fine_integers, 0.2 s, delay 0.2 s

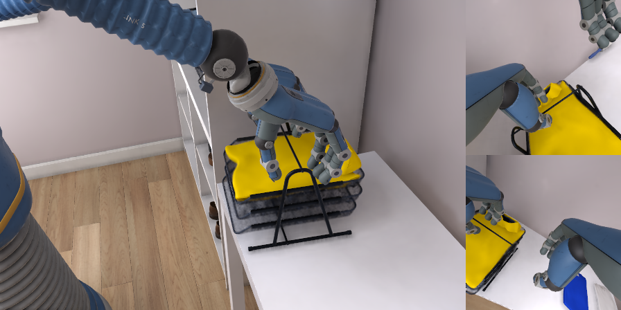R 849 -447 352, -1 0 -100, 100 0 -1, 61, tips 27 31 198, 37 118 199, 7 118 199, -22 118 194. L 908 -209 284, 20 -2 -98, -96 19 -20, 38, tips 27 -42 198, 37 -106 200, 7 -107 200, -22 -108 194. Camera 569 -1142 920, 17 80 -58, 97 -25 -6
84873,-44745,35206,-22198,-22135,30,6060,2667,3128,19753,3660,11766,19941,685,11789,19923,-2213,11844,19351,90839,-20916,28449,-19043,23038,-2136,3802,2690,-4234,19799,3671,-10593,20002,730,-10658,19975,-2166,-10774,19372

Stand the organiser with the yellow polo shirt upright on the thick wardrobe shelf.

84928,-44754,35236,-22202,-22132,39,6046,2663,3143,19754,3656,11773,19938,688,11813,19931,-2211,11857,19344,91610,-21058,24578,-19036,23027,-2237,2449,2676,-4861,19798,3670,-9695,20006,732,-9910,19979,-2166,-10021,19374
